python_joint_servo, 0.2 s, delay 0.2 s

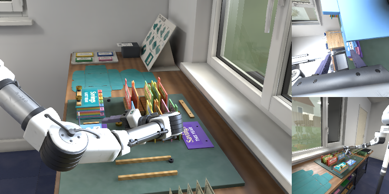R joints 47 60 -93 80 130 -108 -25, 604 94 90, -81 51 -30, 35 0 -94, 61. Torso joints 671. Base. Camera 540 -859 627, 17 90 -40, 98 -18 2
arm.servo_j([0.817, 1.055, -1.628, 1.399, 2.269, -1.884, -0.433])
arm.gripper.move(0.061)
torso.move(0.671)
base.move(0.000, 0.000, 0.000)

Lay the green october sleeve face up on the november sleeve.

arm.servo_j([0.845, 1.136, -1.554, 1.574, 2.158, -1.766, -0.451])
arm.gripper.move(0.033)
